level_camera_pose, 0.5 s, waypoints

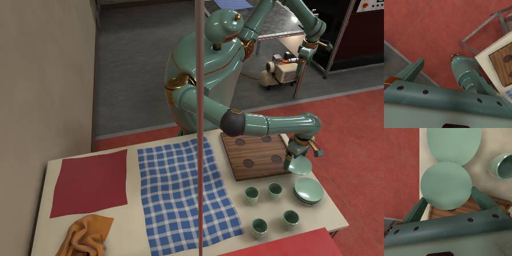R 407 888 719, 1 100 0, -79 0 -61, 105. L 545 744 1200, 0 100 0, -64 0 -77, 110. Base. Camera 1774, -2 69 72, 100 2 0
R602722430501600500421500439105 L636686550500600500436500423110 B500500500

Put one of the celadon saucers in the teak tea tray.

R593729474500600500441500419095
